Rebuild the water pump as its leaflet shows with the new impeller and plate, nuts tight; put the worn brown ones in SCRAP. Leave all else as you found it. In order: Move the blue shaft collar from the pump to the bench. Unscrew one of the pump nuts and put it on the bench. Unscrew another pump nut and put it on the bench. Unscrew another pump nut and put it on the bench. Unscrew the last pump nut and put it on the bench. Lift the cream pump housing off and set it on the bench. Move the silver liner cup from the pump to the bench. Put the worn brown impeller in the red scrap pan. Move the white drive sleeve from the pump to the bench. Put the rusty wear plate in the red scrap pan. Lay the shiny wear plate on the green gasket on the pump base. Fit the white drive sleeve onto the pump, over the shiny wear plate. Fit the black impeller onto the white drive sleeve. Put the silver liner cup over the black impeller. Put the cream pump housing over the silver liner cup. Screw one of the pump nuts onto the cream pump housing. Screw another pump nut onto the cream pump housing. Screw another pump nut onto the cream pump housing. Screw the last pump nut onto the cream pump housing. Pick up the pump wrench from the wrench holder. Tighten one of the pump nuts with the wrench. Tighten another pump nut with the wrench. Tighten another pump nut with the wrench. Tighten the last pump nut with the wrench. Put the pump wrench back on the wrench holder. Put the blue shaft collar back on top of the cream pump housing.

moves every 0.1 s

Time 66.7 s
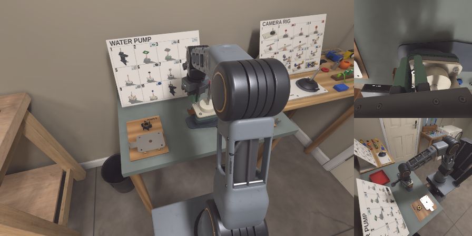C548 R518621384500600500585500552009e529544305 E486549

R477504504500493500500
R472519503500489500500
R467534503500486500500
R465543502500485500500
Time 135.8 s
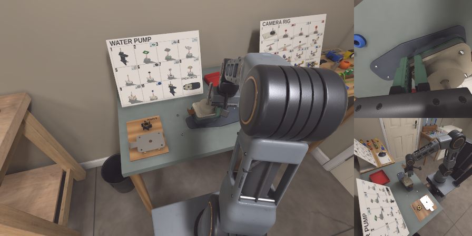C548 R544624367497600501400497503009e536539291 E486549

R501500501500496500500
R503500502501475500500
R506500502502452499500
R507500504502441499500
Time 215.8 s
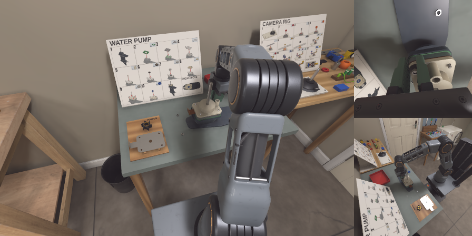C548 R544624387498600497527498404012e538546309 E486549

hold
hold
R499500501500496500500
R498500503501477501500
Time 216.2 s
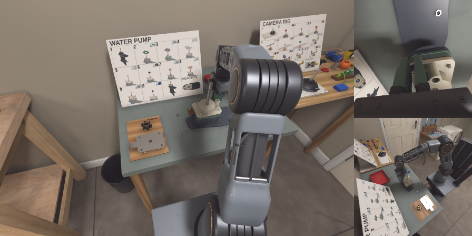C548 R544624387498600497529498404009e537546309 E486549

R497500505501455502500
R495500506501443502500
R494500505501443502500
R495500503502454501500
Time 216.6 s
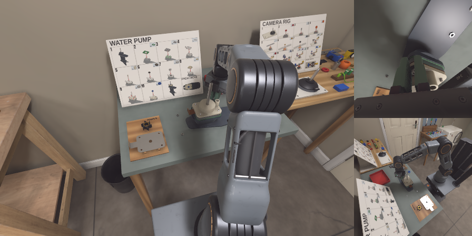C548 R542624389498600497585500448009e537547311 E486549

R496500501502468501500
R498500500501483501500
hold
hold
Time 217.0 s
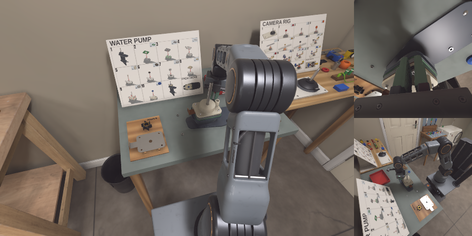C548 R541624389498600498597501476009e537547311 E486549

hold
R500500500500500500510
R500500500500500500506
hold
hold
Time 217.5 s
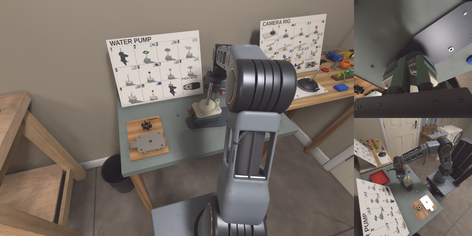C548 R541624389498600498597502476015e537547311 E486549

hold
hold
R502500499499513500500
R504500498499536499500
R506500497499553499500
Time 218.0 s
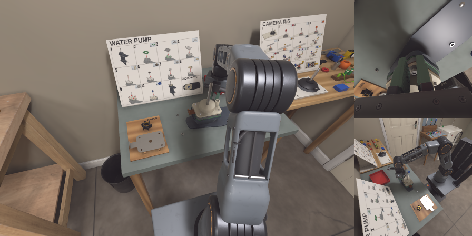C548 R542624389498600497589501454015e537547311 E486549

R505500495499558498500
R504500495498552499500
R503500496499539499500
R502500497499524499485
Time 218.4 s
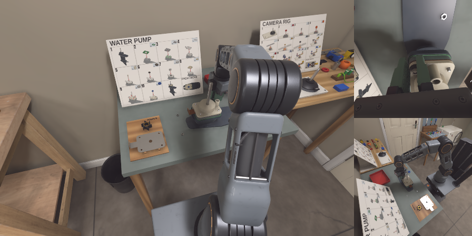C548 R544624387498600497536498407015e538546309 E486549

R500500498500511499500
R500500500500503500500
hold
hold
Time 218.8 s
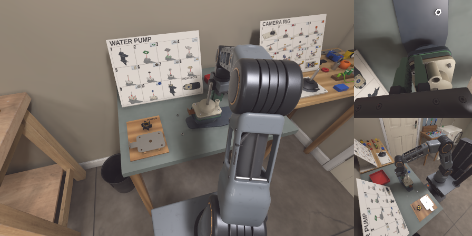C548 R544624387498600497527498404009e538546309 E486549

hold
R499499502500487500500
R498500505501464501500
R496500506501447502500
